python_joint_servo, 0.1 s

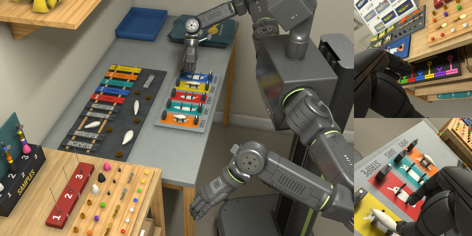R joints 73 103 -95 103 128 -64 -89, 310 -447 923, -4 0 -100, 29 96 -2, 16, tips 13 20 104, 13 59 105, 6 37 62, -9 34 55, -18 33 50. L joints 120 104 -104 136 -109 78 -138, 381 389 1073, 0 0 -100, -99 -17 0, 81, tips 13 10 103, 18 -89 104, 3 -90 105, -11 -90 102, -24 -88 86. Torso joints 741. Base. Camera 519 1006 1963, -7 -74 -67, -99 11 -2
right.servo_j([1.268, 1.797, -1.655, 1.805, 2.238, -1.118, -1.547])
right.gripper.move(0.016)
right.move_thumb(0.013, 0.020, 0.104)
right.move_index(0.013, 0.059, 0.105)
right.move_middle(0.006, 0.037, 0.062)
right.move_ring(-0.009, 0.034, 0.055)
right.move_little(-0.018, 0.033, 0.050)
left.servo_j([2.090, 1.818, -1.823, 2.371, -1.910, 1.356, -2.400])
left.gripper.move(0.081)
left.move_thumb(0.013, 0.010, 0.103)
left.move_index(0.018, -0.089, 0.104)
left.move_middle(0.003, -0.090, 0.105)
left.move_ring(-0.011, -0.090, 0.102)
left.move_little(-0.024, -0.088, 0.086)
torso.move(0.741)
base.move(0.000, 0.000, 0.000)

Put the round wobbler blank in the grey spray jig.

right.servo_j([1.268, 1.794, -1.657, 1.798, 2.241, -1.120, -1.553])
right.move_thumb(0.014, 0.020, 0.104)
right.move_little(-0.017, 0.033, 0.049)
left.servo_j([2.091, 1.813, -1.823, 2.373, -1.911, 1.358, -2.394])
base.move(0.001, -0.007, 0.019)
